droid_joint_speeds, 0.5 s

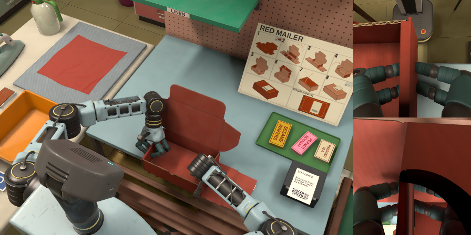R joints 61 39 -83 110 42 -78 -20, 487 -107 824, 40 2 -92, -5 100 0, 0, tips 19 -6 107, 19 7 107, -19 5 106, -19 -7 106. L joints 72 27 -86 70 101 -94 -49, 451 113 837, -45 -16 -88, -1 99 -17, 4, tips 19 10 105, 19 -11 105, -19 -8 105, -19 12 105. Torso joints 678. Base. Camera -118 -341 2011, 52 31 -79, 48 -88 -3

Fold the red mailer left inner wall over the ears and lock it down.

[0.00, 0.00, 0.00, 0.00, 0.00, 0.00, 0.00, 1.00, 0.000, 0.000, 0.000, 0.000, 0.000, 0.000, 0.000, 0.000, 0.000, 0.000, 0.000, 0.000, 0.12, -0.18, -0.19, -0.11, -0.08, -0.13, 0.20, 1.00, 0.000, 0.000, 0.000, 0.000, 0.000, 0.000, 0.000, 0.000, 0.000, 0.000, 0.000, 0.000, 0.001, 0.000, 0.000, 0.000]
